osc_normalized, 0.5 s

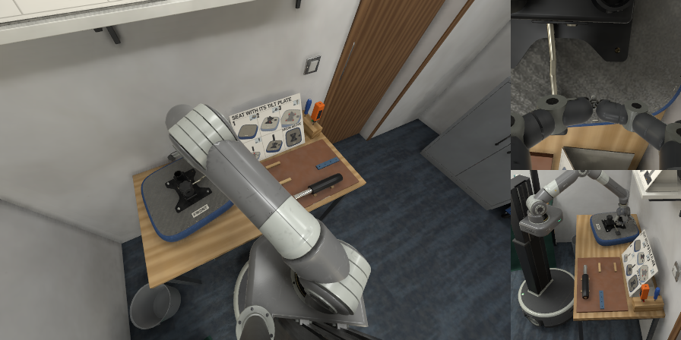R 518 490 150, 5 4 -100, 76 64 6, 3, tips 0 -15 159, 30 105 172, 0 11 161, -30 100 174. Base. Head 5 57. Camera 10 164 931, 54 5 -84, 9 -100 0

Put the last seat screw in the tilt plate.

[-0.006, 0.298, -0.208, -0.001, -0.003, 0.016, 1.00, 0.000, 0.000, 0.000, 0.000, 0.000, 0.000, 0.000, 0.000, 0.000, 0.000, 0.000, 0.000, 0.000, 0.000, 0.000, 0.000, 0.000]
